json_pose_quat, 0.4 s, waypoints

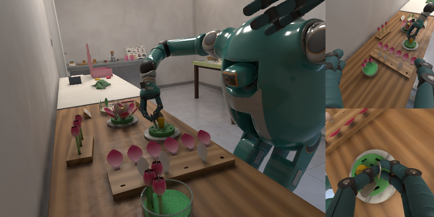R 425 -181 858, 22 61 -76, 81 -55 -21, 0, tips 0 -7 145, 12 8 146, -12 6 147. L 392 315 1175, 51 -70 -50, -84 -52 -13, 126, tips 0 75 145, 12 -74 147, -12 -74 147. Base. Camera 716 597 1159, -38 -87 -31, -91 42 -6
{"right": {"position": [0.425, -0.181, 0.858], "rotation": [0.241, -0.846, -0.407, -0.245], "gripper": 0.000, "thumb": [0.000, -0.007, 0.145], "index": [0.012, 0.008, 0.146], "middle": [-0.012, 0.006, 0.147]}, "left": {"position": [0.392, 0.315, 1.175], "rotation": [0.190, 0.740, -0.451, 0.462], "gripper": 0.126, "thumb": [0.000, 0.075, 0.145], "index": [0.012, -0.074, 0.147], "middle": [-0.012, -0.074, 0.147]}, "base": [0.000, 0.000, 0.000]}

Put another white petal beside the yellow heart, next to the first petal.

{"right": {"position": [0.425, -0.181, 0.853], "rotation": [0.240, -0.847, -0.407, -0.244], "thumb": [0.000, -0.002, 0.143], "index": [0.012, 0.004, 0.145], "middle": [-0.012, 0.001, 0.145]}}
